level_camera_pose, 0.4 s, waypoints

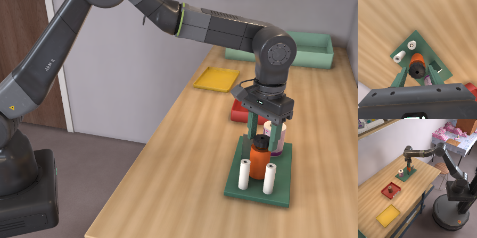R 197 470 734, 0 100 0, -60 0 80, 55. Base. Camera 1372, 0 49 87, 100 0 0
R549618433500600500440500580055 B500500500

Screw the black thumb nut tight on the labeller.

R549618433500600500400500496055
